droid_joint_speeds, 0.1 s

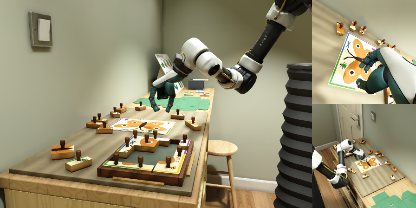R joints 4 28 107 -7 -98 73, 402 -456 88, 3 1 -100, 29 -96 0, 26, tips 15 26 124, 24 67 125, 6 68 125, -10 41 66, -21 39 59. Torso joints 436. Base. Camera 1085 153 277, -72 -67 -19, -68 73 1

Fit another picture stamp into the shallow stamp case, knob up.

[-0.18, 0.64, -0.17, 0.59, -0.28, 1.01, 0.72, 0.000, 0.000, 0.000, 0.000, 0.000, 0.000, 0.000, 0.000, 0.000, 0.000, 0.000, 0.000, 0.000, 0.000, 0.000, 0.000, 0.000, 0.000, 0.00]
